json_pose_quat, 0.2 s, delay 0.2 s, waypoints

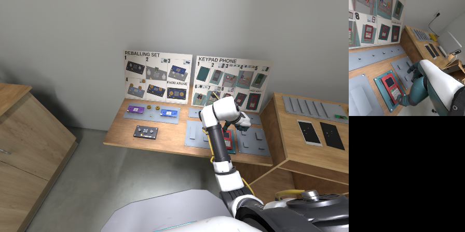R 394 -366 124, 0 0 -100, 16 -99 0, 47, tips 15 4 123, 15 90 124, 6 43 75, -10 40 66, -22 39 60. Base. Camera 65 -19 701, 61 -12 -78, -20 -98 0
{"arm": {"position": [0.394, -0.366, 0.124], "rotation": [0.001, 0.997, 0.079, 0.000], "gripper": 0.047, "thumb": [0.015, 0.004, 0.123], "index": [0.015, 0.090, 0.124], "middle": [0.006, 0.043, 0.075], "ring": [-0.010, 0.040, 0.066], "little": [-0.022, 0.039, 0.060]}, "base": [0.000, 0.000, 0.000]}

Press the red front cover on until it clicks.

{"done": true}
